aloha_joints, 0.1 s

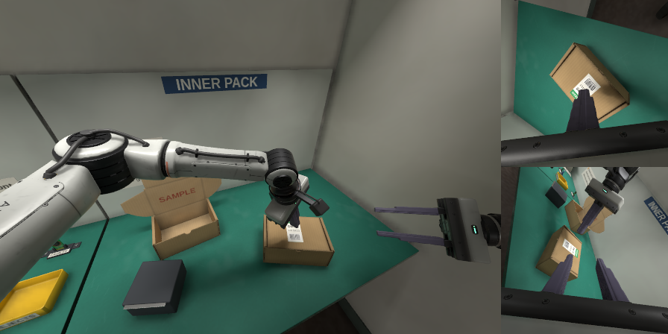R joints 86 76 -105 82 -10 63 30, 499 -293 230, 28 91 -32, 71 4 71, 48. L joints 97 11 -99 90 81 -64 -40, 513 -77 177, 29 -27 -92, -78 49 -39, 0. Torso joints 398. Base. Camera 158 11 588, 84 11 -53, 13 -99 0
[1.685, 0.184, -1.734, 1.566, 1.422, -1.109, -0.705, 0.00, 1.505, 1.324, -1.838, 1.435, -0.180, 1.097, 0.517, 0.38, 0.398, 0.000, 0.000, 0.000]

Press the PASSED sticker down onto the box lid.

[1.730, 0.380, -1.703, 1.738, 1.476, -1.095, -0.634, 0.10, 1.502, 1.323, -1.839, 1.434, -0.179, 1.096, 0.513, 0.38, 0.399, 0.000, 0.000, 0.000]
